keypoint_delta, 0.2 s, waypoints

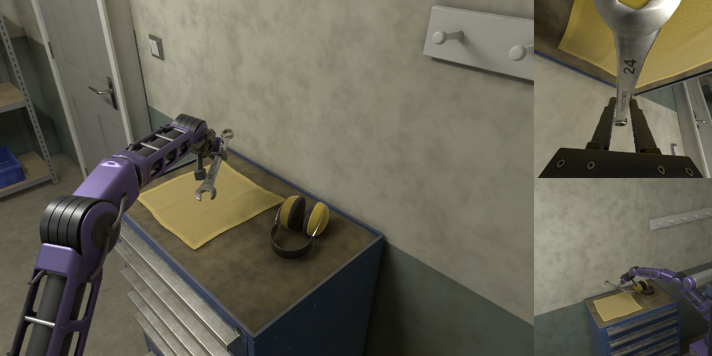R -141 583 1004, 14 68 72, -98 1 18, 24. Camera 1698, -1 55 84, 100 1 0

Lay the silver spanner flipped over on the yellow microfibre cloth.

R477533522463517491510516479
